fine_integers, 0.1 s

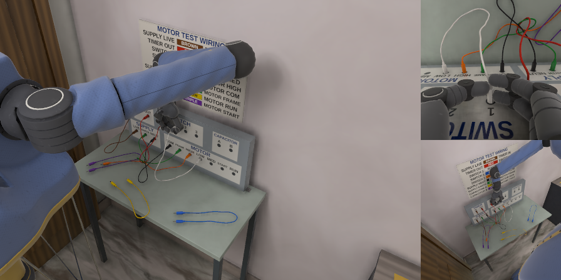R 736 -180 212, 12 -2 -99, 24 97 1, 1, tips 0 -14 158, 15 6 159, -15 14 161. Camera -417 -861 1178, 73 30 -61, 40 -91 3
73623,-18000,21194,3648,29993,-126,80,0,-1361,15849,1517,557,15928,-1517,1383,16082

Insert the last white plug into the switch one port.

73654,-18020,21294,3647,29990,-114,1790,0,-2161,15949,1517,2057,16028,-1517,1983,15982
